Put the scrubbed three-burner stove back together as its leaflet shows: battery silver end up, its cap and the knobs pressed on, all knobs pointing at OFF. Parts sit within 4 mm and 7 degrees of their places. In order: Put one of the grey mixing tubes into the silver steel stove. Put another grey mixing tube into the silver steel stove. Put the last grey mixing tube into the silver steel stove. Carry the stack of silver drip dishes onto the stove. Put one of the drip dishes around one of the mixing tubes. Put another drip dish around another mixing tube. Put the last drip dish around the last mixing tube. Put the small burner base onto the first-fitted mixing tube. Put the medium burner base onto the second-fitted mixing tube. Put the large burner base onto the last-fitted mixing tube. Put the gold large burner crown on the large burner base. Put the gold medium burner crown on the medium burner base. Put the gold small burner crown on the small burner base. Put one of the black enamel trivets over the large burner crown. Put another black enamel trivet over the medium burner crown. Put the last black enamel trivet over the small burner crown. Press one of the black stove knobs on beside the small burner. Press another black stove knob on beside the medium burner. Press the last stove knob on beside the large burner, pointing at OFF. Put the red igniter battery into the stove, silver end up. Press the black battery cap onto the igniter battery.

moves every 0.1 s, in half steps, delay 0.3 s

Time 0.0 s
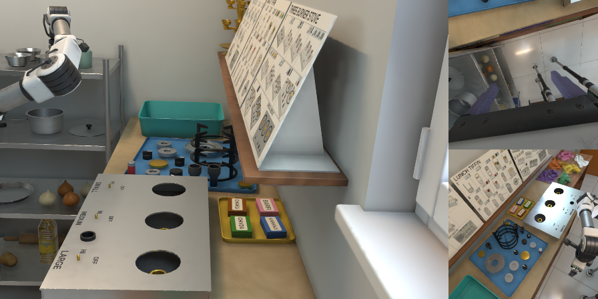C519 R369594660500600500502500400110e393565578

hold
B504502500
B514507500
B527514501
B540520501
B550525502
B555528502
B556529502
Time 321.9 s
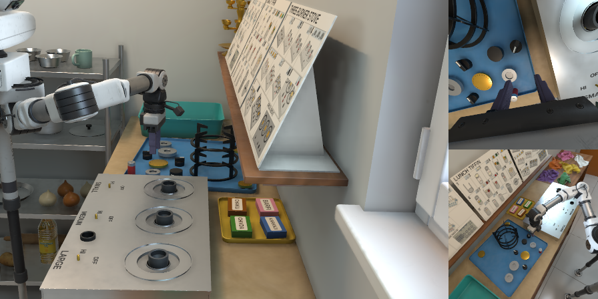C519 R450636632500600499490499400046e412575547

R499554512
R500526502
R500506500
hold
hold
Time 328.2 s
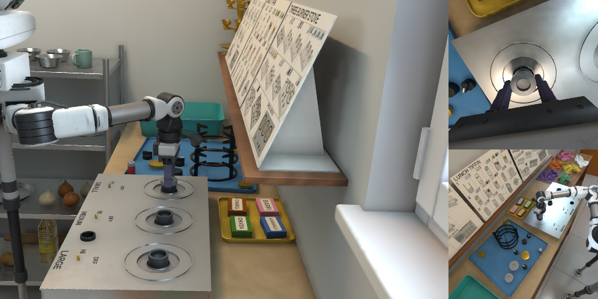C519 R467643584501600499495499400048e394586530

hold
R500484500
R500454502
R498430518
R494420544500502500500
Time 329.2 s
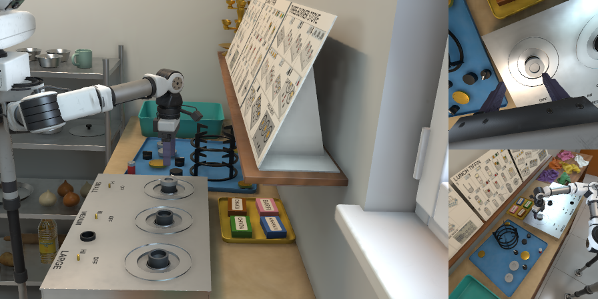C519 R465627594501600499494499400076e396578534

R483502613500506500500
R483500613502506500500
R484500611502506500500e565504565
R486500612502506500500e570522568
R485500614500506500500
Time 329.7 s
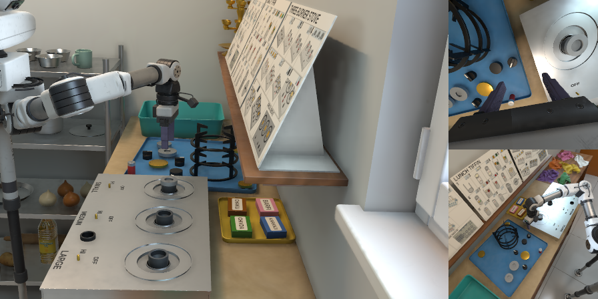C519 R461626623501600498488499401076e410572547

R485500614500506500500
R485500614502508500500
R485500614502508500500
R486502612502506500500
R483500613500506500500
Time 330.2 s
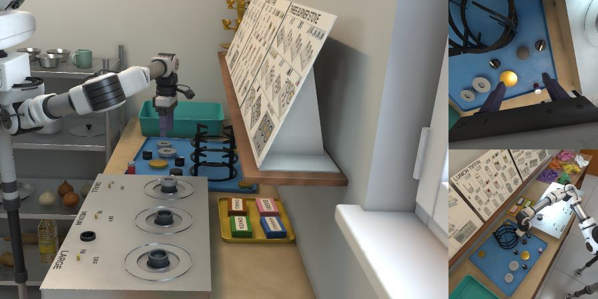C519 R457626652501600498483499402076e426572565

R483500613502506500500
R483500613502506500500
R486500612502506500500
R486502612500506500500
R484506611500506500500
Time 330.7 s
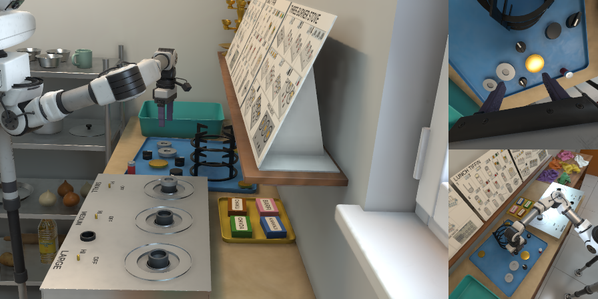C519 R454626681500600499477499403076e435570590

R485526605502506500500
R488552594502506500500
R491578572
R495594548500504498500
R498594526
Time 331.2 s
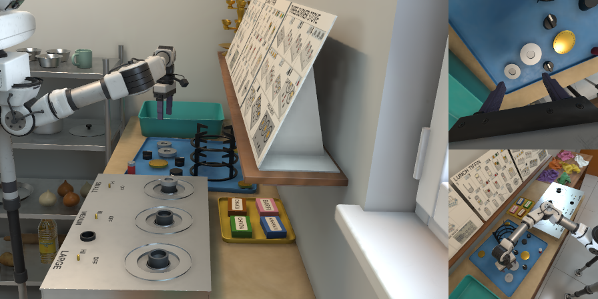C519 R450629708499600499471499404076e438572617

R499582512
R499556504502500500500
R500526502
hold
hold
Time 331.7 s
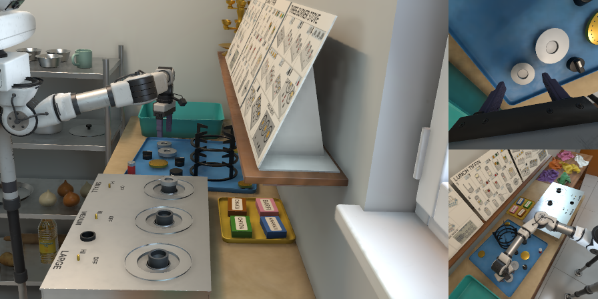C519 R449651718500600499469499405076e439583629

hold
R500522498
R500544498
R502550499
R502538500
R500520500
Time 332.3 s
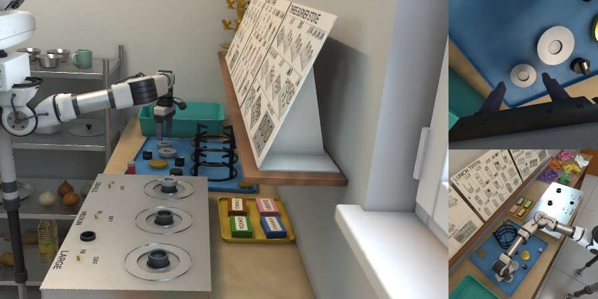C519 R449654718500600500469500405076e440586628

hold
R500500500
hold
R500500500500500500460
R500500500500500500460
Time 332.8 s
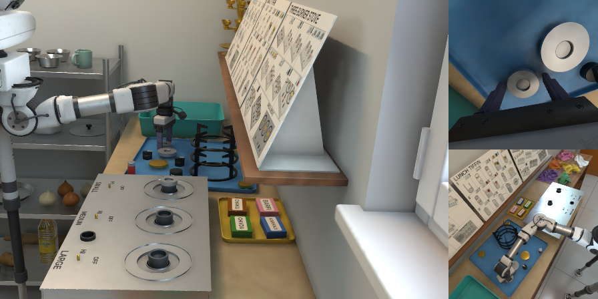C519 R449662718500600500469499405076e441590629

R500500500500500500460
hold
R500500500500500500460
R500500500500500500460
R500494500500500500490
R500466500500500500490
R501434496500500498490
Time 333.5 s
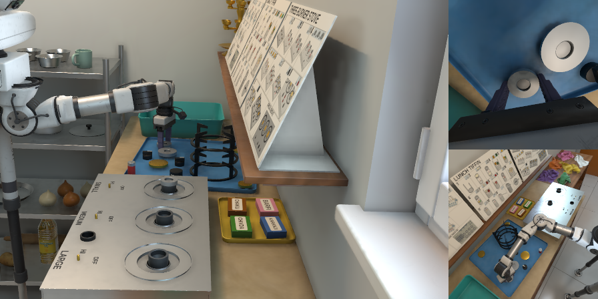C519 R449662718500600500469499405059e441590629

R501406488500502498500
R502394476
R505396454500502502500
R506412432500504502500
R510442408e493454410
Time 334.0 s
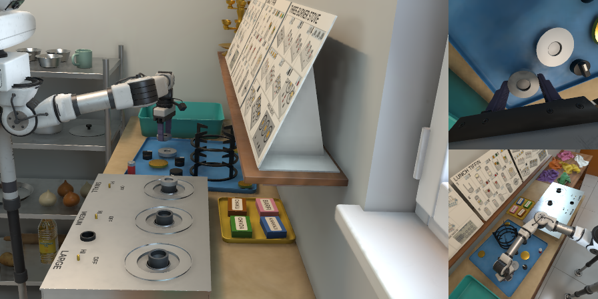C519 R449651717501600500469500405058e440584627

R511468392500504500500e494474396
R513488384498506500500e500510389
R514498382498506500500e498524388
R516502382500506502500
R514500382500506502500
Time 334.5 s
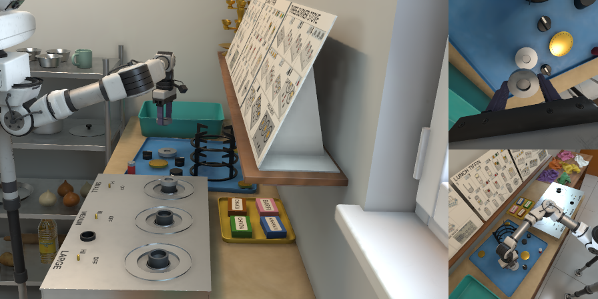C519 R451632698500600500466500406058e438572608

R514500382
R514500382498504500500
R514500382498506500500
R514500382500506500500
R514500382500506500500
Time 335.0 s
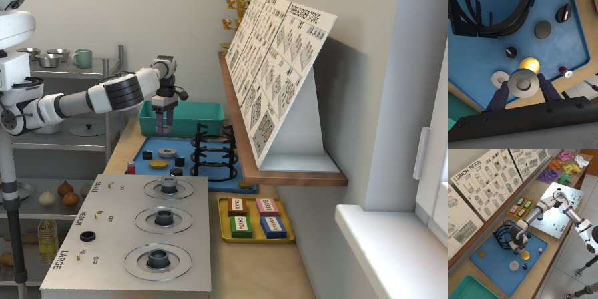C519 R454631668500600500462500408058e434576580

R512500382
R511498383498504501500
R513498384498506501500
R514500382500506500500e428494433
R514500382500506500500e426492439
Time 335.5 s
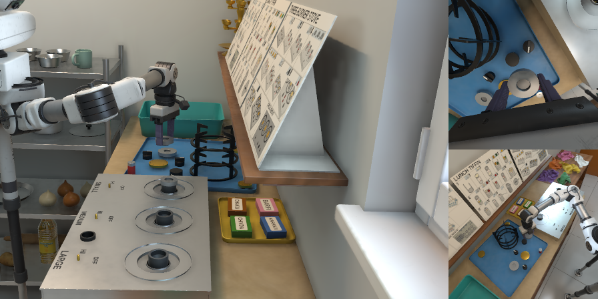C519 R457631638500600500457500410058e421578555

R512498382e431500446
R513498384498506500500e435510452
R514500382498506500500e436512456
R514500382500506500500e443512464
R514498382500504500500
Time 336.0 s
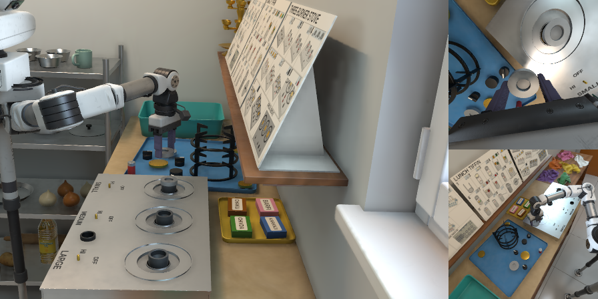C519 R461631608500600500453500412058e404579538

R513498384500506500500
R513500384
R514500382498506501500
R514498382
R513498384500504500500
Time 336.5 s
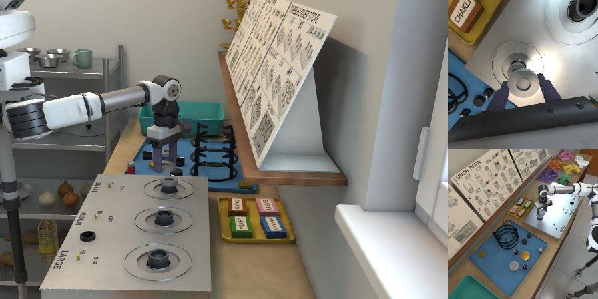C519 R464631578500600501449500414058e389582529

R513504384
R514514390498504500500
R510528414498502500500
R507534444
R505524472
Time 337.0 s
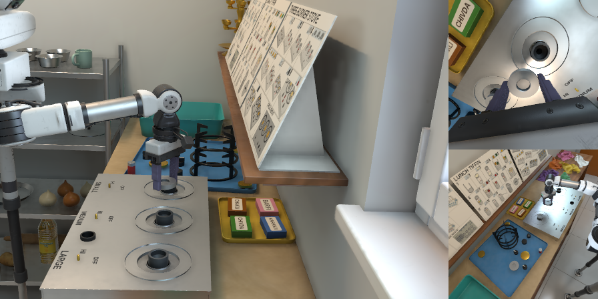C519 R467631548499600501446500416058e381585525

R502510492
R500502500
hold
R500502500
R500512502
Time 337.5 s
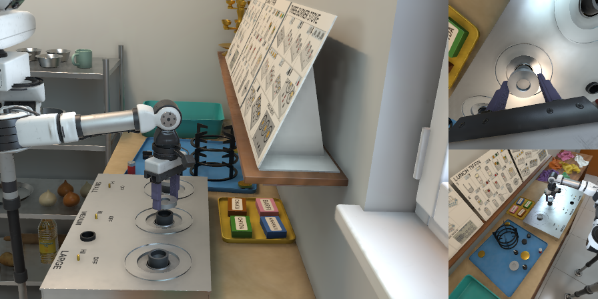C519 R469637535499600500446499416058e380589524

R498526501
R498528501
R500520500
R500514500
R500514500
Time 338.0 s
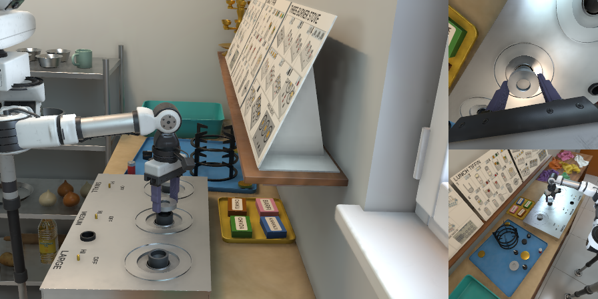C519 R469640535499600500446499416058e380590524

hold
hold
R500504500500500500530
hold
hold
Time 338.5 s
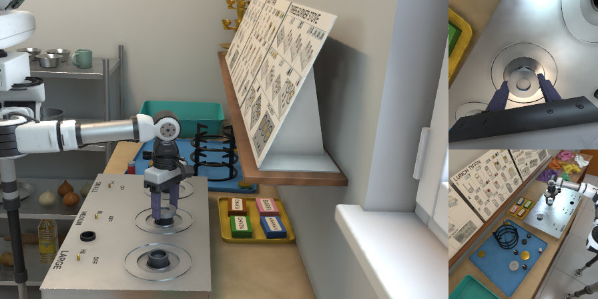C519 R469644535499600500446499416058e380592524

hold
hold
hold
hold
hold
R500494500
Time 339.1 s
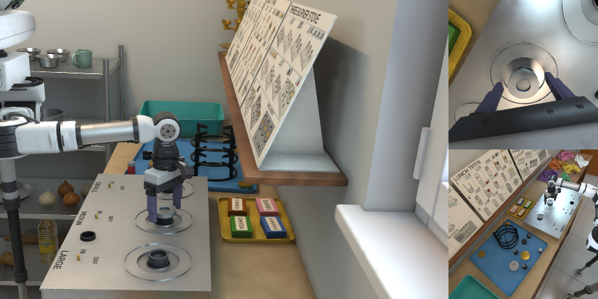C519 R469644535499600500446500416088e380592524

R500468502
R498440508
R496422532
R494422560
R491444588
R489470606
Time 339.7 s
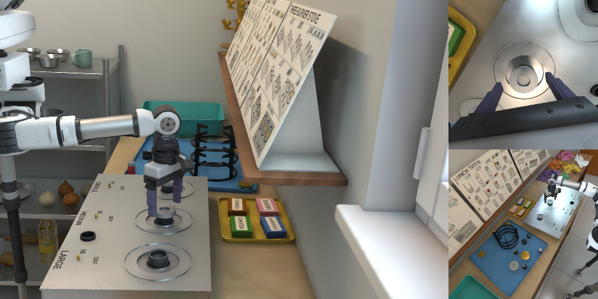C519 R468638536499600500446500416088e380589524

R489490615
R489498615
R489502615
R489500615
R489500617
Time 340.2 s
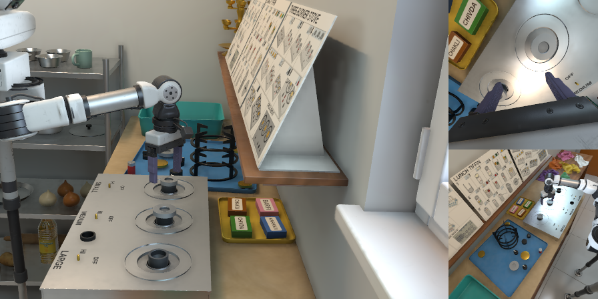C519 R466626558500600500445499416088e383582527

R489500615
R489502615
R489502615
R489500615
R489500615
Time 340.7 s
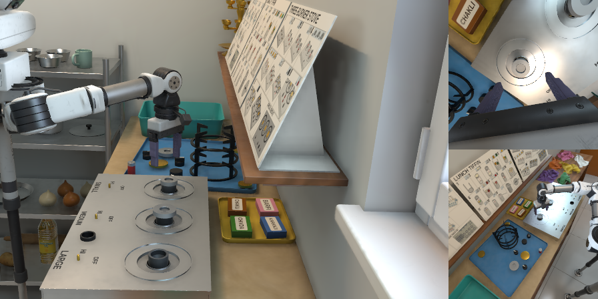C519 R464626587499600500445499416088e393579532

R489500617
R491500617
R491500615
R489500615e557480571
R489500615
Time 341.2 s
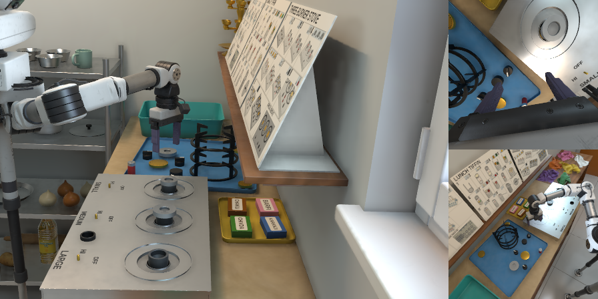C519 R461626616499600500445499416088e408575544

R489500615e560504578
R489500615e563524581
R489502615e557520588
R489500615
R489500615
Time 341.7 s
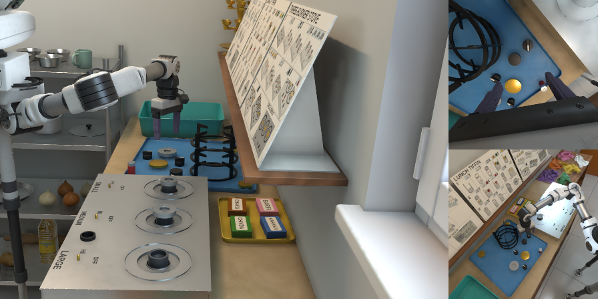C519 R458626646499600499445499416088e424571563

R489504615
R490512613502500499500
R492534603
R491560588
R495586565
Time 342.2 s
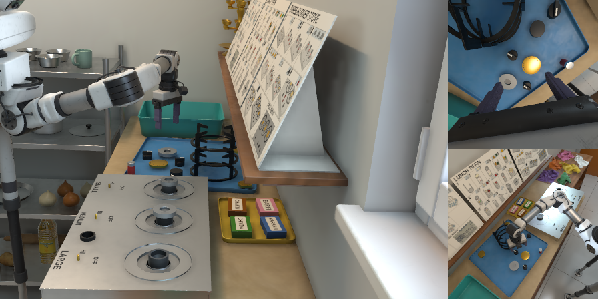C519 R456627675499600499445499416088e436573587

R496598542
R499590520
R500570508
R502540500
hold
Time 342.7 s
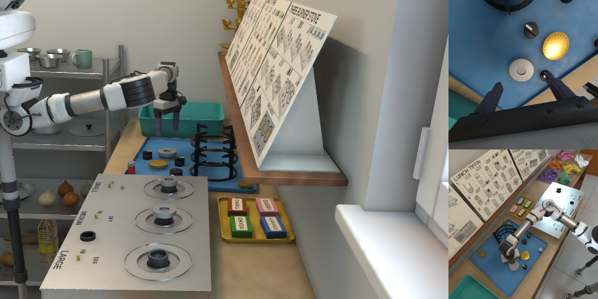C519 R454643695500600500445500416088e441581606

R500502500
hold
R500504500
R500522498
R500540498
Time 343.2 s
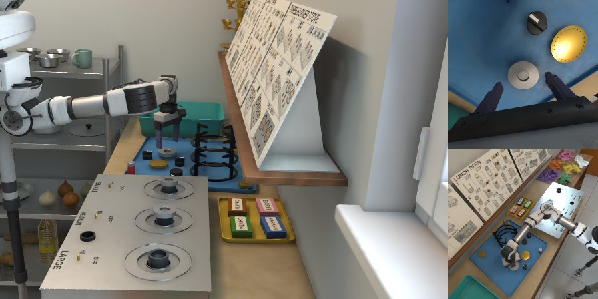C519 R454653696500600500445500416088e442586607

R500546500
R500538500
R500520500
R500506500
hold
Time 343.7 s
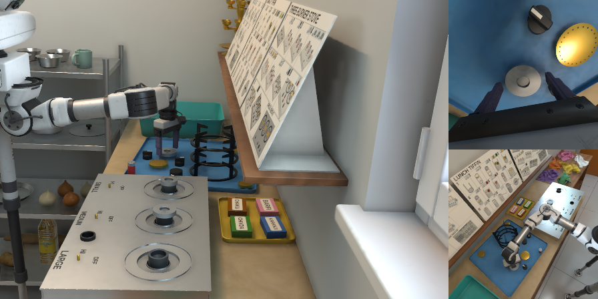C519 R454660696500600500446500416088e443589607

hold
R500500500500500500460
R500500500500500500460
R500500500500500500460
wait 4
R500500500500500500460
R500500500500500500490
R500500500500500500490
